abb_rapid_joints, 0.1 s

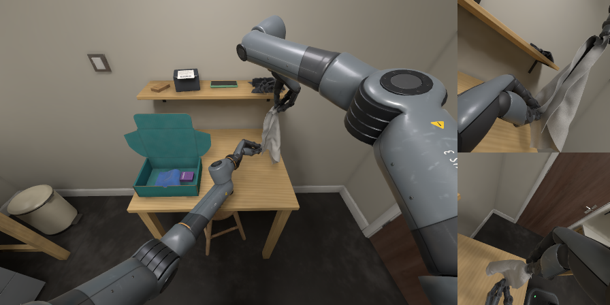R joints 102 32 -85 48 88 -112 134, 701 -179 1165, 5 17 -98, -20 -96 -18, 0, tips 15 40 124, 24 51 125, 6 52 125, -13 48 121. L joints 33 -5 -21 50 -53 14 133, 702 -136 960, 21 -95 -23, -96 -17 -21, 0, tips 15 -40 124, 24 -50 125, 6 -49 125, -13 -47 121. Torso joints 688. Base. Head 0 42. Camera 134 0 1450, 74 0 -67, 0 -100 0
T_ROB_R: MoveAbsJ [101.8,31.6,-85.4,47.8,88.2,-112.1,134.3], vmax, fine, tool0;
T_ROB_R: g_MoveTo 0.0;
T_ROB_R: Set_thumb [14.9,40.3,123.7];
T_ROB_R: Set_index [23.8,50.9,125.1];
T_ROB_R: Set_middle [5.6,51.6,125.0];
T_ROB_R: Set_ring [-12.6,48.0,121.0];
T_ROB_L: MoveAbsJ [33.0,-5.2,-21.4,49.7,-53.0,14.1,133.2], vmax, fine, tool0;
T_ROB_L: g_MoveTo 0.0;
T_ROB_L: Set_thumb [15.0,-40.4,123.9];
T_ROB_L: Set_index [23.8,-50.4,124.9];
T_ROB_L: Set_middle [5.6,-48.7,125.3];
T_ROB_L: Set_ring [-12.6,-47.1,121.4];
Set_torso [688.0];
Set_base [0.0,0.0,0.0];
Set_head [0.0,42.0];

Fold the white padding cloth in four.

T_ROB_R: MoveAbsJ [102.5,36.1,-87.9,55.6,89.4,-109.1,134.1], vmax, fine, tool0;
T_ROB_R: Set_thumb [21.2,69.9,109.5];
T_ROB_R: Set_index [21.8,31.4,115.9];
T_ROB_R: Set_middle [5.6,41.9,119.9];
T_ROB_R: Set_ring [-13.2,48.6,121.0];
T_ROB_L: MoveAbsJ [33.2,-1.7,-26.5,52.0,-49.9,11.8,134.0], vmax, fine, tool0;
T_ROB_L: Set_thumb [20.5,-70.7,109.8];
T_ROB_L: Set_index [21.8,-31.5,116.2];
T_ROB_L: Set_middle [5.6,-38.5,119.9];
T_ROB_L: Set_ring [-13.1,-47.0,121.4];
Set_torso [690.3];
Set_base [-0.1,0.0,0.0];
Set_head [-0.1,42.0];
